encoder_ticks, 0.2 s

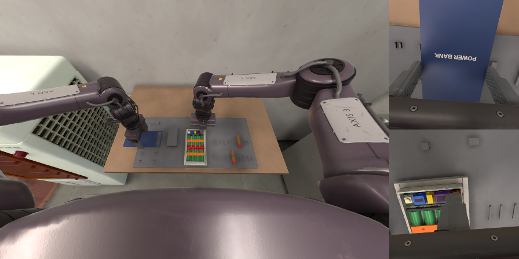R joints 91 15 -110 86 -70 2 -18, 479 -37 46, 0 0 -100, -1 -100 0, 0. L joints 95 56 -112 112 -73 -4 53, 422 251 68, 0 0 -100, 100 -2 0, 87. Torso joints 809. Base. Head 0 58. Camera 125 2 625, 53 0 -85, 0 -100 0
3081,2219,796,3031,1249,2069,1846,0,3131,2689,779,3319,1217,2006,2655,87,809,0,0,2048,2047,2708

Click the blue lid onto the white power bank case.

3074,2216,792,3023,1255,2066,1842,0,3130,2688,779,3318,1217,2006,2655,84,809,0,0,2048,2047,2708
